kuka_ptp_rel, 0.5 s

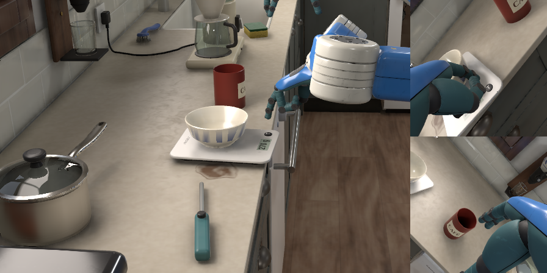R joints 9 92 30 119 -89 92 -148, 440 -385 242, 0 0 -100, 100 0 0, 96, tips 15 -12 123, 21 106 124, 4 106 125. L joints 96 32 -78 116 -121 80 -91, 459 -112 65, 0 0 -100, -94 34 0, 0, tips 33 -78 94, 29 -110 122, 6 -40 64. Torso joints 549. Camera 560 1274 635, 6 -92 -40, -100 -5 -5

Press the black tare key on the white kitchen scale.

R: PTP_REL {A1 0.01, A2 0.02, A3 -0.08, A4 -0.08, A5 0.00, A6 -0.06, A7 -0.06}
L: PTP_REL {A1 -0.07, A2 -0.37, A3 -0.42, A4 -0.38, A5 -0.17, A6 -0.04, A7 -0.19}
